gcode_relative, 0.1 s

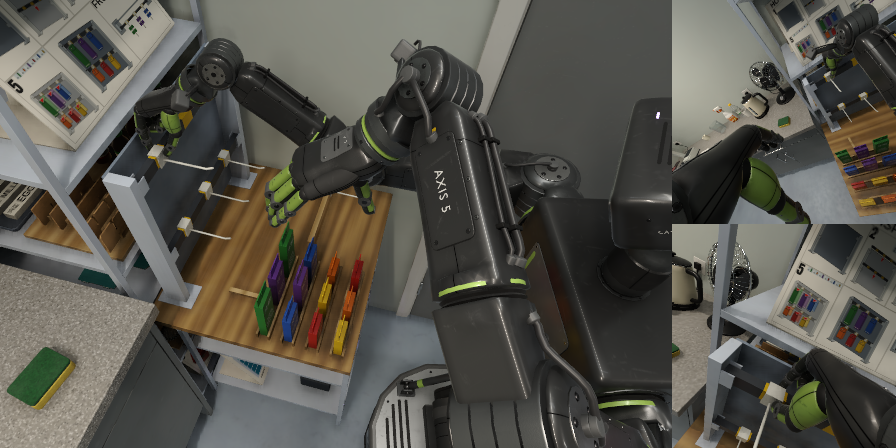R 741 -321 422, 19 19 -96, 96 -24 14, 9, tips 15 29 124, 15 61 126, 6 46 63, -10 43 56, -22 41 51. L 422 -66 583, 0 0 -100, -100 0 0, 96, tips 15 12 123, 21 -106 124, 4 -106 125, -13 -107 122, -28 -104 102. Base. Camera 418 304 1044, -2 -59 -80, -100 -2 4

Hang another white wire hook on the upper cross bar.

T1 G91 G1 X-0.1 Y-0.6 Z0.9 A-0.4 B-0.1 C0.0 S13.4
T1 M100 (thumb) 0.1 -2.5 0.0
T1 M100 (index) 0.0 2.5 0.1
